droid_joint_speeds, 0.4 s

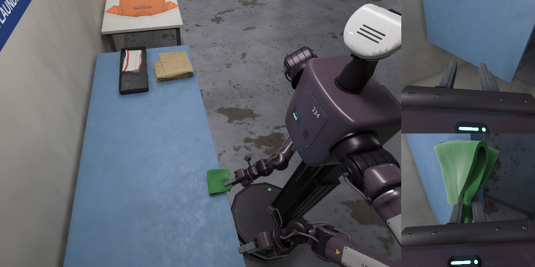R joints -34 -3 -33 90 31 -1 -95, 338 -26 20, 82 4 -58, -58 -3 -82, 13. L joints -17 103 -49 141 29 -42 172, 362 313 227, 71 3 -71, -71 -4 -71, 40. Torso joints 881. Base. Camera 540 447 1105, -8 -60 -80, -99 13 0

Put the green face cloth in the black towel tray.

[-0.07, 0.02, -0.04, 0.20, 0.04, -0.12, -0.08, 0.96, 0.00, 0.00, 0.00, 0.00, 0.00, 0.00, 0.00, 0.64, 0.000, 0.000, 0.000, 0.000]
